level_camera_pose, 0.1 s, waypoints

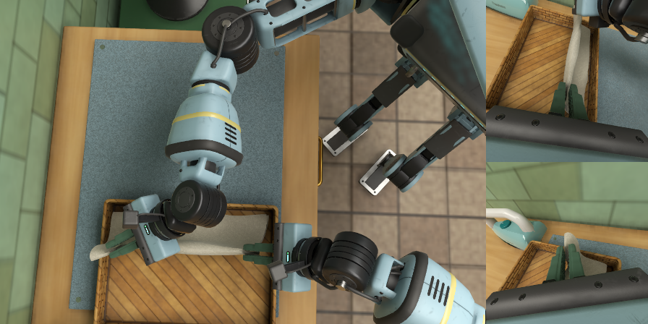R -238 856 -20, -79 50 -35, -41 0 91, 8. L 14 854 -29, -71 70 4, 5 -1 100, 8. Camera 985, 0 99 16, 100 0 0
R441714245421550465459500591008 L503714243429570504505499600008

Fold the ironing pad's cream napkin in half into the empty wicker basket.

R441722235421551467462500592008 L503721233429570506507499600008
